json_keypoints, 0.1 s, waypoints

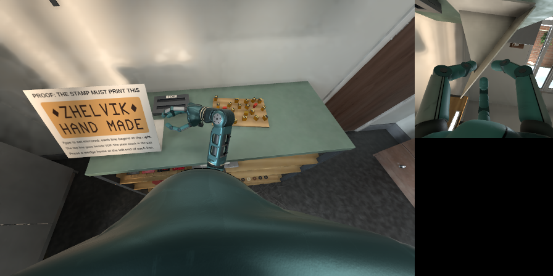R 479 119 136, 7 98 -19, -91 14 39, 33, tips 0 -24 152, 22 12 152, -21 12 152. Base. Camera 97 -7 599, 50 -5 -86, -11 -99 0
{"arm": {"points": [470.8, 2.1, 159.2, 503.4, 115.7, 125.8, 455.5, 123.2, 146.1], "thumb": [0.0, -24.5, 152.4], "index": [21.5, 12.4, 152.5], "middle": [-21.1, 12.2, 152.2]}, "base": [0.0, 0.0, 0.000]}

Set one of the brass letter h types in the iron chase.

{"arm": {"points": [472.1, -51.6, 168.5, 518.3, 43.9, 106.6, 470.0, 60.7, 118.8], "thumb": [0.0, -24.6, 152.2], "index": [21.5, 12.2, 152.5], "middle": [-20.9, 12.4, 152.3]}}
